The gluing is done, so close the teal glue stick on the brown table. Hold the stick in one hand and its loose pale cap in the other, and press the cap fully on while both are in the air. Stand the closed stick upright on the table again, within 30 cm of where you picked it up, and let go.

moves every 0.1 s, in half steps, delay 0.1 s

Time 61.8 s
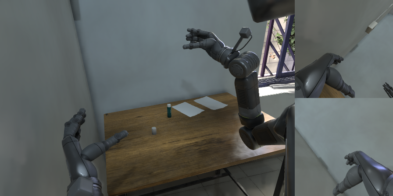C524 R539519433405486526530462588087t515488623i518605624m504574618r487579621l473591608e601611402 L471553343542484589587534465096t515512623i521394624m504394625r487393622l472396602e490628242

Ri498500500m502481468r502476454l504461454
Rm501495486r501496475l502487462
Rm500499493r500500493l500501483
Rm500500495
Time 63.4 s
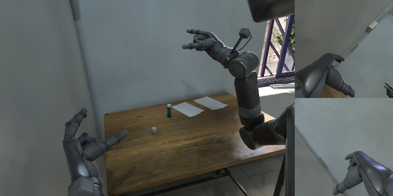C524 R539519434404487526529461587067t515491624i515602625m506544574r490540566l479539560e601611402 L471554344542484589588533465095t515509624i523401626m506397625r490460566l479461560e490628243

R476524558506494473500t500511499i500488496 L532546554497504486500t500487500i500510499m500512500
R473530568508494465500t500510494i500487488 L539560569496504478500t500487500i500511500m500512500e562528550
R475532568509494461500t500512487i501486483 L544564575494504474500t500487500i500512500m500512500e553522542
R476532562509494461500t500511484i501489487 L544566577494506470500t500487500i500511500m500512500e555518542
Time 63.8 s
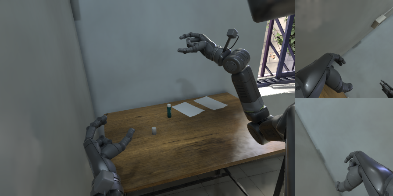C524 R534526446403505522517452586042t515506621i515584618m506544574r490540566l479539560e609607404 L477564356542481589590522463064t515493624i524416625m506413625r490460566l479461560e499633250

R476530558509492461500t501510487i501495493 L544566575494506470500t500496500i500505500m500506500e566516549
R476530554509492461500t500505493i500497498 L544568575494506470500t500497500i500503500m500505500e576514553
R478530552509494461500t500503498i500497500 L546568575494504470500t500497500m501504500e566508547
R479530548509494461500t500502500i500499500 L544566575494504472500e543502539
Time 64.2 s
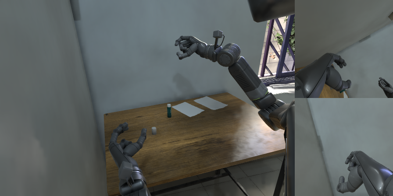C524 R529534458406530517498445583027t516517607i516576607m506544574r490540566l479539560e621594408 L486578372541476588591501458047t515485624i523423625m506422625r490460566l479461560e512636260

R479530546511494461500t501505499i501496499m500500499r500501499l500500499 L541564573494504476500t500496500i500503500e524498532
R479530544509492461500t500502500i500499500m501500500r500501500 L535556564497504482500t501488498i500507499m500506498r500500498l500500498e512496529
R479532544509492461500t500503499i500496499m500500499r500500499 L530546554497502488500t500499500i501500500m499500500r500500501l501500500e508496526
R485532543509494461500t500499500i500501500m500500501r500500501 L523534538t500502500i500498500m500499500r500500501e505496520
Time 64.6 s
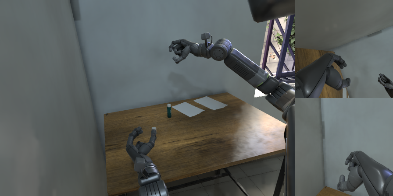C524 R525541468417554516478442579022t516521606i517573607m506544574r490540566l479539559e627578412 L495591387539472588589486456034t516477624i523428625m507427624r490460565l478461559e518636266

R485536541509494461500i500501500 L516522525m500497501r500500501l500500501e503496514
R483536537509494461500 L507510512
R480540534509492461500
R484542533511492461500 L500498498
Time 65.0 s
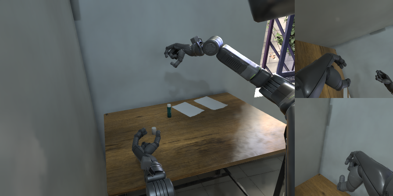C524 R523550477434573516459446574023t516520606i517573607m506544575r490540566l479539559e622571416 L497595392539472588588485456041t515481624i524425625m506425625r490460566l478461560e519636269

R486544531511494461500
R488546529511494459500
R490548525509494461500
R492554523509492461500
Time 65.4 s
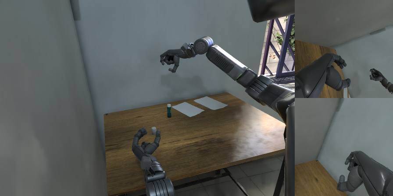C524 R521561484456588519441456567023t516520606i517573607m506544575r490540566l479539559e610571419 L497595392539472588589485456042t515481624i523425625m506425625r490460566l478461560e519636269

R493558521509492461500
R495560516511494461500
R499564512511494461500
R501570508509494461500
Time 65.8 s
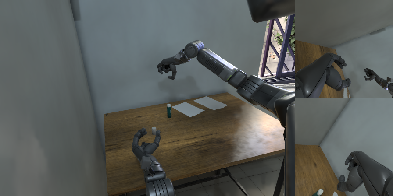C524 R520574489480595524427470561023t516520606i517573607m506544575r490540566l479539559e602571420 L497595392539472588589485456042t515481624i523425625m506425625r490460566l478461560e519636269

R502576502509494461500
R506584498509494463500
R509590491509492463500
R509588489508494471500
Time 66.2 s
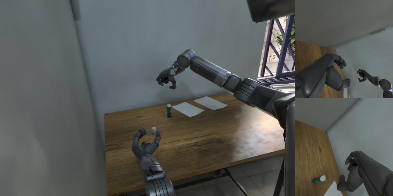C524 R522591490505595529418487556023t516520606i517573607m506544575r490540566l479539559e599573420 L497595392539472588589485456042t515481624i523425625m506425625r490460566l478461560e519636269

R509578489
R507556491
R506536494
R502516496
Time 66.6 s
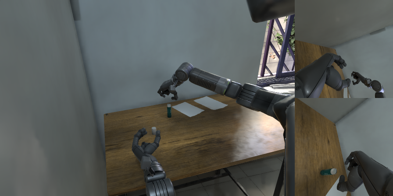C524 R524606489514594532416494554023t516520606i517573607m506544575r490540566l479539559e601578419 L497595392539472588589485456042t515481624i523425625m506425625r490460566l478461560e519636269

hold
hold
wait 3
R502494496
L500496496
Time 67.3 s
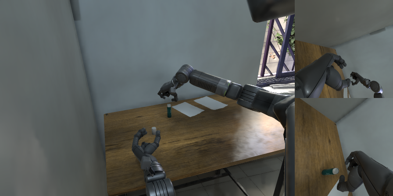C524 R524607489513594532416493554023t516520606i517573607m506544575r490540566l479539559e602579419 L497595392539472588589485456042t515481624i523425625m506425625r490460566l478461560e519636269

R502494496
hold
hold
R500500502
R502508504
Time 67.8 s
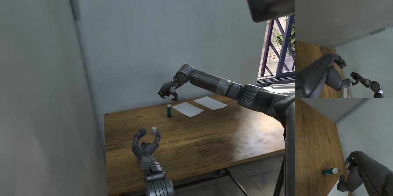C524 R524607488513594532416493554023t516520606i517573607m506544575r490540566l479539559e602579419 L497595392539472588589485456042t515481624i523425625m506425625r490460566l478461560e519636269

R502518504
R502528500
R500532498
R500532496
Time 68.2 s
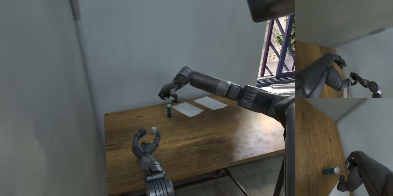C524 R524611489513594532416493554023t516520606i517573607m506544575r490540566l479539559e602580418 L497595392539472588589485456042t515481624i523425625m506425625r490460566l478461560e519636269

R500526498
R500522498t500502500i500498500
R500514498t500504500i500495500
R500508496
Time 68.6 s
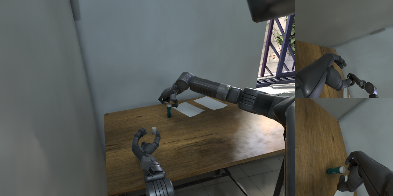C524 R524617489513594532416493554023t516520606i517573607m506544575r490540566l479539559e602582418 L497595392539472588589485456042t515481624i523425625m506425625r490460566l478461560e519636269

Rt501504500i501495500e502494502
Ri501495500
Rt501502500
Rt500502500i500495500
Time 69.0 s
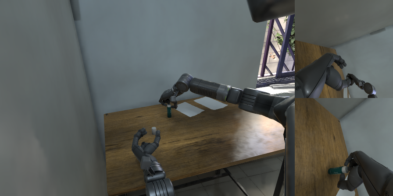C524 R524619489513594532416493554015t517525606i518567607m506544575r490540566l479539559e602582418 L497595392539472588589485456042t515481624i523425625m506425625r490460566l478461560e519636269

Rt500503500i500495500
Rt500504500
Rt500504500i500495500
Rt500501499i500498499m500500499r500500499
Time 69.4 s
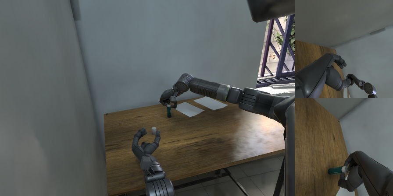C524 R524619489513594532416493554010t517528607i518562608m506544575r490540566l479539559e602582418 L497595392539472588589485456042t515481624i523425625m506425625r490460566l478461560e519636269

Rt500505498i501494497m500500497r500500497l500500498
Rt501510495i502491494
Ri502490495m500500497r500500497l501500497
R500490496t501511495i502488494m500500497r500500497
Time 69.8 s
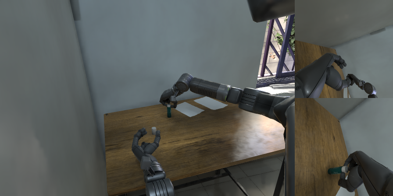C524 R524619489513594532416493554009t517529607i518562608m506544572r490540564l479539557e602582418 L497595392539472588589485456042t515481624i523425625m506425625r490460566l478461560e519636269

R500476494m500500497r500500497l501501498
R497452482500498500500m500500497r500500497l501501498
R491430463498498500500m500500497r500500497l500500498 L502496496
R488420441492496505500m500500497l500500498
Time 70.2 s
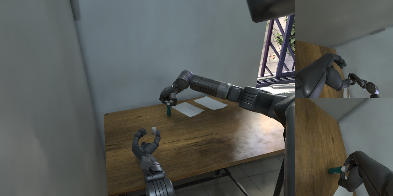C524 R524613487513594532416494554008t518529607i518562608m506544568r490540561l479540555e603581418 L497595392539472588589485456042t515481624i523425625m506425625r490460566l478461560e519636269

R483422427485492509500m500500497r500501497l500500498
R482430419477486514500
R480436413473484516500m500500497l500501498
R480442411471482518500
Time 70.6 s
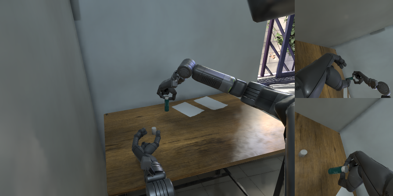C524 R520598472505598521413493549008t518530607i518562608m506544565r490541558l479540552e605577419 L497595391539472588589485456042t515481624i523425625m506425625r490460566l478461560e519636269

R480450411469482518500m500501498r499501499
R482456413469482518500
R480462415469482518500
R480464415469482518500r500501499l500501500
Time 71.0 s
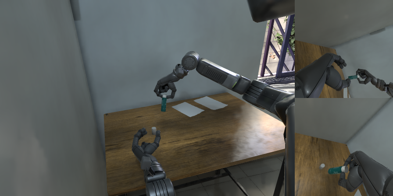C524 R515589454491600501408491539009t518530607i518562608m506545563r490542557l478541551e607576419 L497595391539472588589485456042t515481624i523425625m506425625r490460566l478461560e519636269

R478468413469484518500
R477470409469484518500e506506498
R475472406469482518500e506508498
R477476403471484518500
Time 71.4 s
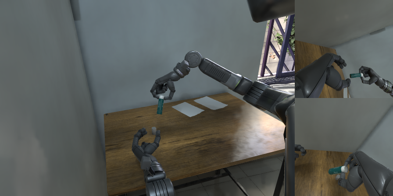C524 R510583435479595478406487531009t518530607i518562608m506545563r490542556l478542551e608577418 L497595391539472588589485456042t515481624i523425625m506425625r490460566l478461560e519636269

R475482402473484516500
R475488410479488512500
R478496421486492507500
R484502441492496505500
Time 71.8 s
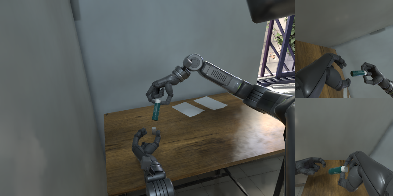C524 R505580416473588460405482524009t518530607i518562608m506545563r490542556l478542551e608580418 L497595391539472588589485456042t515481624i523425625m506425625r490460566l478461560e519636269

R491508463
R495506480
R499502490
hold
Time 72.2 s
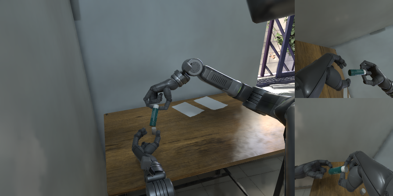C524 R503581409473587458405481523009t518530607i518562608m506545563r490542556l478542551e607582417 L497595391539472588589485456042t515481624i523425625m506425625r490460566l478461560e519636269

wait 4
R500498498
hold
hold
R500498498
hold
hold
R497502490498500502500
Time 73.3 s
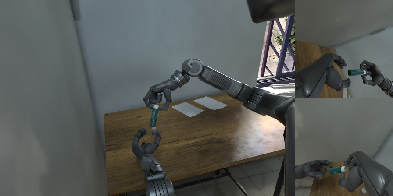C524 R503581409473587458405481523009t518530607i518562608m506545563r490542556l478542551e607582417 L497595391539472588589485456042t515481624i523425625m506425625r490460566l478461560e519636269

R497506484494498502500
R494512478490498501500
R492518474488498501500
R490522471492498501500
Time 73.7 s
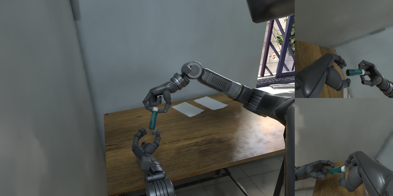C524 R502583406472584454405482523009t518530607i518562608m506545563r490542556l478542551e607583417 L497595391539472588589485456042t515481624i523425625m506425625r490460566l478461560e519636269

R490522471
R492522471
R492520473
R494516474
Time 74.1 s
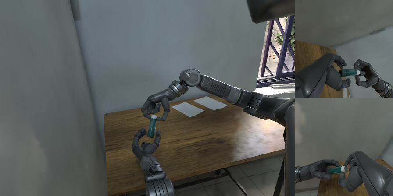C524 R500589401473583451404482523009t518530607i518562608m506545563r490542556l478542551e607586416 L497595391539472588589485456042t515481624i523425625m506425625r490460566l478461560e519636269

R495514480 Lt500497500i500502500m500503500
R497508486 Lt500495500i500504500m500505500
R497504490 Li500504500m500505500
Lt500496500i500504500m500505500
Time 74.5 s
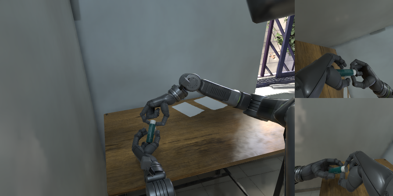C524 R499591398472583451404482523009t518530607i518562608m506545563r490542556l478542551e607588415 L497595391539472588589485456035t515478624i523427625m506428625r490460566l478461560e519636269

Lt500497500i500504500m500505500
Lt500497500i500504500m500505500
Lt500497500i500504500m500505500
Lt500496500i500504500m500505500
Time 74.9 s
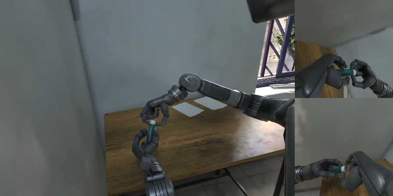C524 R499591397472583451404482523009t518530607i518562608m506545563r490542556l478542551e607588415 L497595391539473588589485456026t515475624i523432625m506434625r490460566l478461560e519636269

Li500504500m500505500
Lt500496500i500504500m500505500
Lt500501500i500504500m500505500
Li500505500m500500499
Lt500496499i500501500m500503499
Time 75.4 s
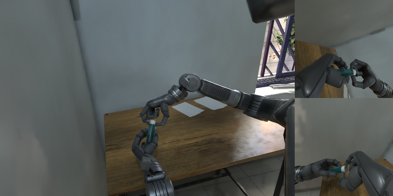C524 R499591397473583451404482523009t518530607i518562608m506545563r490542556l478542551e607588415 L497595391539472588589485456019t515473624i524437625m507439626r490460566l478461560e519636269

Lt501487497i499504498m499506497r500499498l501500498
Lt501480495i499508497m499510496r500500497
Lt501480494i499509497r500500497l501499497
Lt501487496i499506498m500507497r500500497
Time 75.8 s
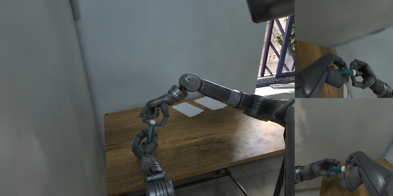C524 R499592397472583451404482523009t518530607i518562608m506545563r490542556l478542551e607588415 L497595391539472588589485456016t515470624i524438625m506440625r490460563l479461558e519636269

Rt500508496i502490495 Lt501484495i498508497m500509496r500500497l501500497
Rt500503499i501496499 Lt502479493i498511497m500512495l500500498
Rt500499500i500501500 Lt502477492i498511496r500500497l500500498
Rt500498500 Ll500500498
